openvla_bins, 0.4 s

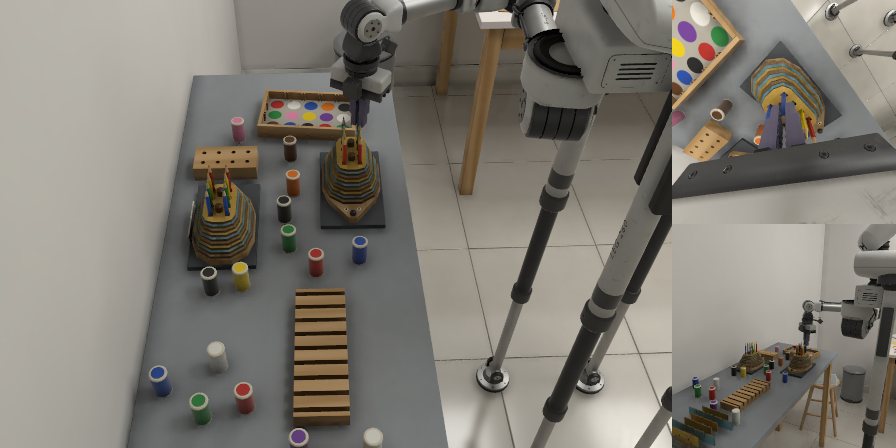R 47 -214 1426, -1 70 72, 88 35 -33, 6. Base. Camera 1032, 0 -69 -72

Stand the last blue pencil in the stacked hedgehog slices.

128 136 136 128 128 128 15 128 128 128
